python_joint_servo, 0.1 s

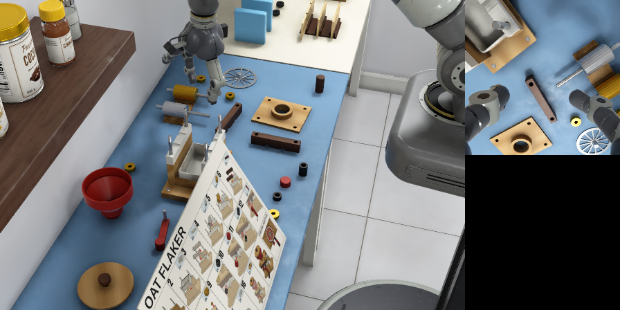R joints -9 41 -20 98 9 49 -1, 644 -61 172, 6 2 -100, 83 -56 4, 68, tips 0 -50 176, 30 123 159, 0 41 177, -30 122 158. Torso joints 907. Base. Camera 89 1090 1098, 28 -68 -67, -93 -38 -1
arm.servo_j([-0.150, 0.711, -0.352, 1.711, 0.160, 0.848, -0.022])
arm.gripper.move(0.068)
arm.move_thumb(0.000, -0.050, 0.176)
arm.move_index(0.030, 0.123, 0.159)
arm.move_middle(0.000, 0.041, 0.177)
arm.move_ring(-0.030, 0.122, 0.158)
torso.move(0.907)
base.move(0.000, 0.000, 0.000)

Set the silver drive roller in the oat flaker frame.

arm.servo_j([-0.178, 0.786, -0.432, 1.631, 0.228, 0.906, 0.227])
arm.gripper.move(0.076)
arm.move_thumb(0.000, -0.051, 0.176)
arm.move_index(0.030, 0.125, 0.157)
arm.move_middle(0.000, 0.049, 0.178)
arm.move_ring(-0.030, 0.125, 0.157)
